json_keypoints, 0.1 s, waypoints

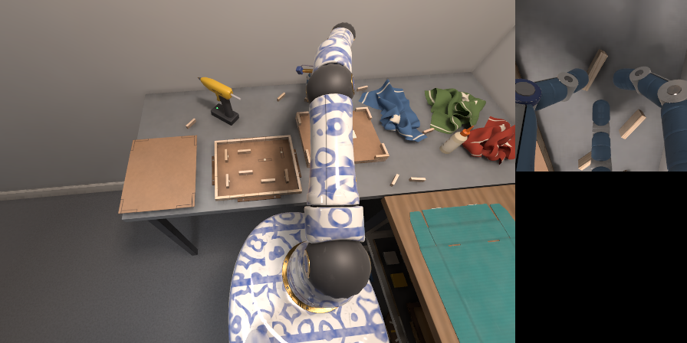R 710 -146 44, 16 10 -98, 84 -54 8, 28, tips 0 -22 147, 19 11 147, -20 11 147. Base. Head -6 60. Camera 6 145 702, 49 -5 -87, -10 -100 0
{"arm": {"points": [690.4, -158.0, 162.0, 689.6, -133.2, 42.2, 729.8, -159.3, 46.2], "thumb": [0.0, -21.9, 147.0], "index": [18.6, 10.6, 146.8], "middle": [-19.7, 11.4, 147.1]}, "base": [0.0, 0.0, 0.000], "head": [-0.099, 1.052]}

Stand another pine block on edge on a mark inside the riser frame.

{"arm": {"points": [691.3, -153.9, 132.1, 690.4, -129.1, 12.3, 731.0, -154.9, 16.4], "thumb": [0.0, -21.8, 147.0], "index": [18.9, 10.6, 146.9], "middle": [-19.7, 12.0, 147.3]}, "base": [-0.2, 0.1, 0.001], "head": [-0.106, 1.045]}
